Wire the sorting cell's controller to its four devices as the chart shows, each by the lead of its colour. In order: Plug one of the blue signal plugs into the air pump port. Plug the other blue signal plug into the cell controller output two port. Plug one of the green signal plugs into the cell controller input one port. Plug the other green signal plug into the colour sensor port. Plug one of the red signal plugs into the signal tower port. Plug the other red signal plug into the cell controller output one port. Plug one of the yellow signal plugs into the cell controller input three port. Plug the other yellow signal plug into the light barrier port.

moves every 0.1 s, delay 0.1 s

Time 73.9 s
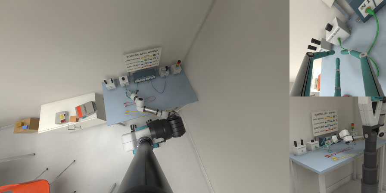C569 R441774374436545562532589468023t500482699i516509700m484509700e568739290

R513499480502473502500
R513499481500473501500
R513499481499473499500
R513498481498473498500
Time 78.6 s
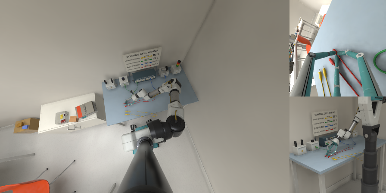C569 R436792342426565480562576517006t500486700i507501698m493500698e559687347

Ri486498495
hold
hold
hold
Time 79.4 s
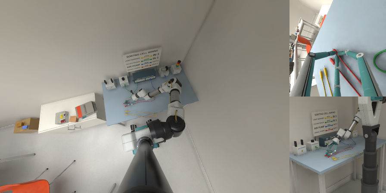C569 R436789342426565480562576517007t500486700i507501698m492501698e559686347

R529459512500507499500
R544464518500510499500
R557474523500512498500
R564484526501514498500
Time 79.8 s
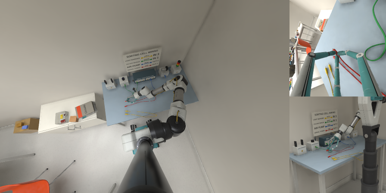C569 R446778346426566485565575512007t500486700i507501698m492501698e569676348

R566492527500515498500
R567496528500516498500
R568497529500516498500
R568498529500516498500
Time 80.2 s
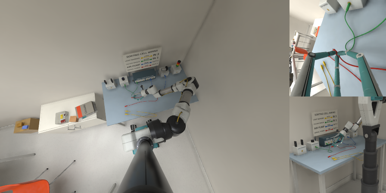C569 R466775355426567497567574502007t500486700i507501698m492501698e586671341

R568498529500517498500
R568499528500518498500
R568499528500518498500
R568499528500518498500
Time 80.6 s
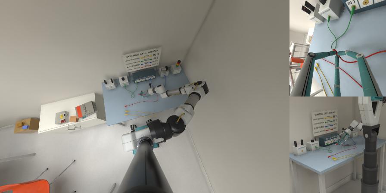C569 R487775365428569510568573490007t500486700i507501698m492501698e602669330

R567498528500519499500
R567498528500519499500
R567498528501520499500
R568498529501520499500
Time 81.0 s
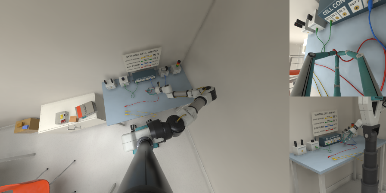C569 R510775376433570526565572475007t500486700i507501698m492501698e615668315

R568498529501520500500
R568498529501520500500
R566498528501519501500
R564498528501518500500
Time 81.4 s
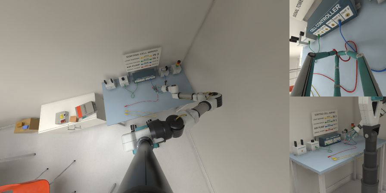C569 R528775385439569538559572463007t500486700i507501698m492501698e620669306

R561498526501518501500
R557498525501517501500
R556498524501517501500
R558497526502517501500
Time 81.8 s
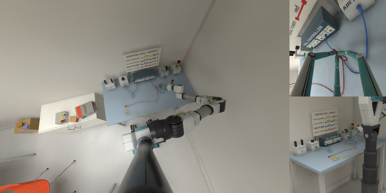C569 R549775394447568550550573453007t500486700i507501698m492501698e625670295

R558497526502516501500
R561498527503517501500
R563498528503518501500
R565499529503518501500
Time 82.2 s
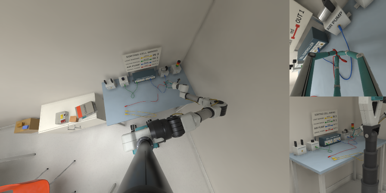C569 R566775402454567558541574447007t500486700i507501698m492501698e626672291

R567498530503518501500
R567498530503517501500
R566499530503517501500
R564501531503516501500
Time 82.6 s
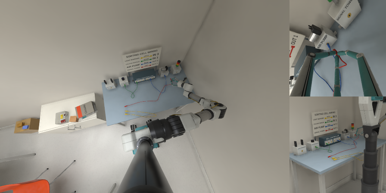C569 R587775412465565567530576443007t500486700i507501698m492501698e626676288

R561502534503515501500e490515514
R552507538503514500500e485519522
R540510540503512500500
R525513539502509500500
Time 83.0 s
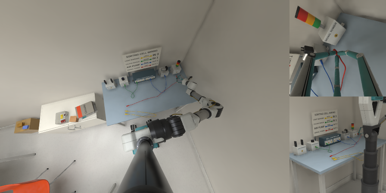C569 R608777425476562575519578441007t500486700i507501698m492501698e622682293

R512514535502507500500
R503511528
R498508520
R498504511
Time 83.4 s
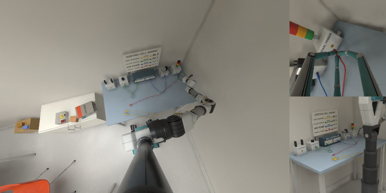C569 R611781434479561577515579441007t500486700i507501698m492501698e617687299

R498501505
hold
R498499498500500499500
hold
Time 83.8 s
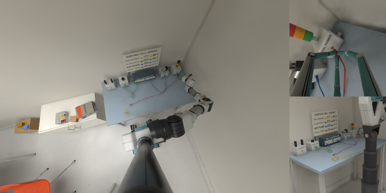C569 R611782436480561577515579441007t500486700i507501698m492501698e615689303

hold
R499499499500499500500
R499500500501498500500
R499501502501497501500
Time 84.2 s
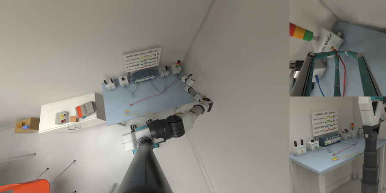C569 R611782437480561577516579441007t500486700i507501698m492501698e615689303

R498501503501497501500
R497498506
R495497508
R493495509
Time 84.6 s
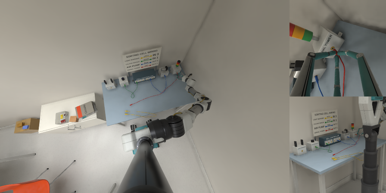C569 R611783438477560577517580442007t500486700i507501698m492501698e613690305

R494495508
R494494507
R494495507
hold
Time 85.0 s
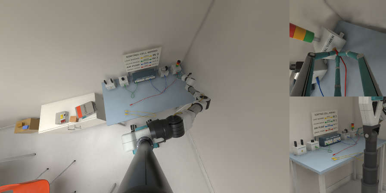C569 R610782441477561576517580442007t500486700i506505698m493504698e611690308

hold
Ri488491495m513493495
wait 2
R495495504
R495493505
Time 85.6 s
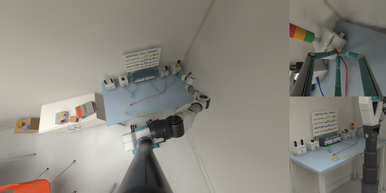C569 R609782442478561576517579442008t500486700i506507698m493506699e611689309

R495492507
R494492508
R493493509
R493495508
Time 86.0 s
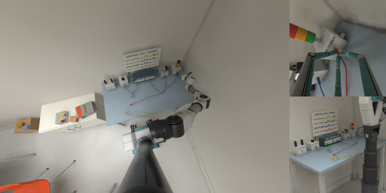C569 R609781443478561576517579442008t500486700i506507698m493506699e611688310

hold
R494496506
R497500502
R500505497
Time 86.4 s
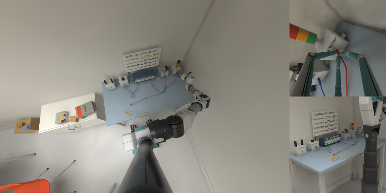C569 R609781443478561576518579441010t500486700i506508698m493507699e611688310

R502507494
R503506493
R502503494501500500500
R501501495
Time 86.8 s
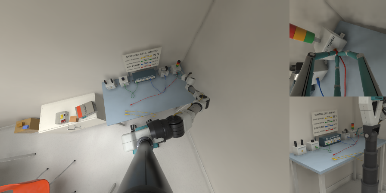C569 R610782441477561576517580442005t500486700i506502698m493501698e611690309

Ri488498496m513500496
hold
hold
Ri491500497m510500497
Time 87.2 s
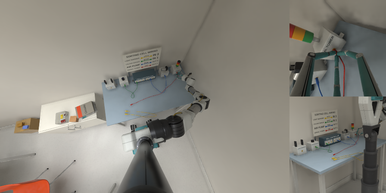C569 R610783441477560577517580442005t500486700i506500697m493499698e611690308

Ri497500499m503500499
Rt500499500i501500500m499500500
Rt500498500i502501500m499501500
Rt500497500m498502500
Rt500497500i503502500m498503500
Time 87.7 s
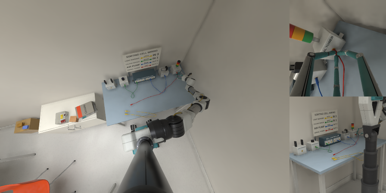C569 R611783441477560577517580442009t500484700i507500697m491499698e611690308

Rt500496500i506504501m494506501
Rt500498500i507506501m492509501
Rt500501500i505506502m494507501
Rt500501500i503504501m498504501
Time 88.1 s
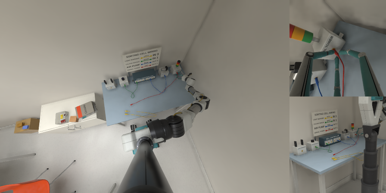C569 R611783440477560577517580442021t500480700i513505698m485506699e611690308

Rt500501500
Ri501501500
hold
Ri500501500
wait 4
R498497497
hold
hold
R499498497
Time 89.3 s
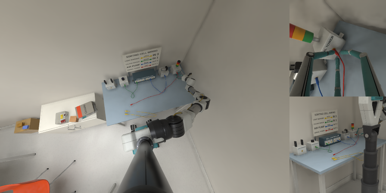C569 R610783440477560577517580442023t500482700i515509699m484509700e611690307

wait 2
R499492493
R498486488
R491480478500498500500
R482477470500496500500
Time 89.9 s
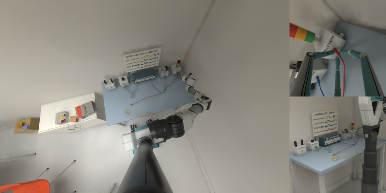C569 R610781439477560577518580442023t500482700i515509699m484509700e613689306

R468479463501491501500
R456483459502487501500
R447489457502484501500
R442493457502482501500e512490481
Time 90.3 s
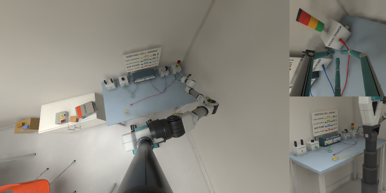C569 R601776429471560575522580445023t500482700i515509699m484509700e620683297

R440496457502481501500e509490487
R440497458502480502500
R440498457502479502500
R440498458502478502500
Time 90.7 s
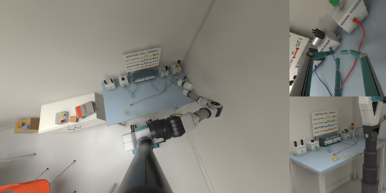C569 R582774416456558569532582452023t500482700i515509699m484509700e623680292

R440498458501477502500
R440498458501476501500
R440499459501476501500
R440499459500476501500
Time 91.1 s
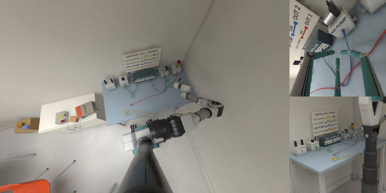C569 R560774402439556555542583463023t500482700i515509699m484509700e624678292

R440498460500475501500
R439498460500475501500
R439498460500475500500
R439499460499475499500e490507518
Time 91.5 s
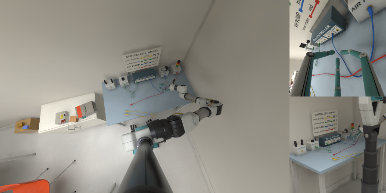C569 R543774391428556541549583473023t500482700i515509699m484509700e623678294

R439498461499475499500e488507521
R439498462499475498500
R438498461499475498500
R438498461499476497500
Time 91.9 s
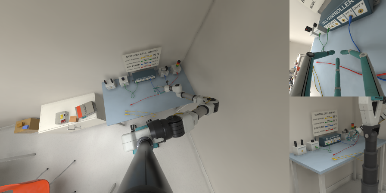C569 R522774377420557518556582488023t500482700i515509699m484509700e619681301

R438498461499476497500
R438498462500477496500
R437498461500477496500
R437498461500478496500e472510533
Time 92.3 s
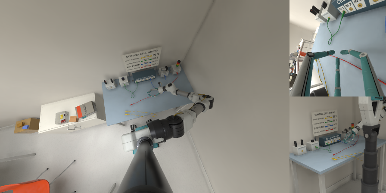C569 R505774366420560500560580500023t500482700i515509699m484509700e615684307

R437498461500479496500
R439498462500480496500
R442500464501482497500
R447501467501484497500
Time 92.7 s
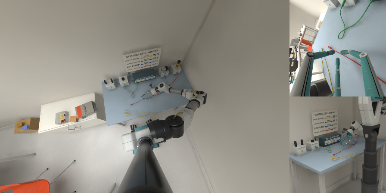C569 R484774352425563482561578515023t500482700i515509699m484509700e604688319

R455504472501487497500
R463505478501490498500
R472507484500493498500
R480507489500495499500
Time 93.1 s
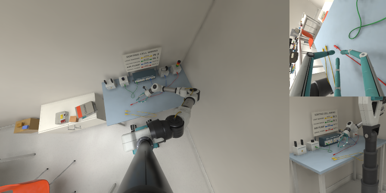C569 R473776345429565474561576523023t500482700i515509699m484509700e597691325

R488505493
hold
hold
hold
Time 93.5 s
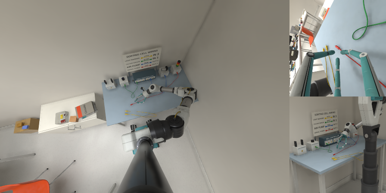C569 R470778343430565471560576524023t500482700i515509699m484509700e593693328

hold
hold
hold
R500499500
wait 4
R495503497501499500500t500501500m501500500
R489507496501498500500t500511497i488493496m513493496
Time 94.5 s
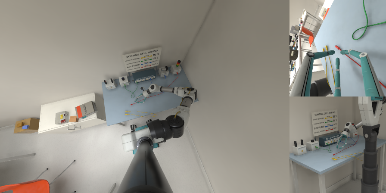C569 R470778343430565471560576524023t500482700i515509699m484509700e593693328

R480513493500496500500t500503500i499499500m502499500e481510508
R474518492500495500500t500506498i493496498m508496497
R471522490500495500500t500497501i504502502m496502502
R473524490501495500500
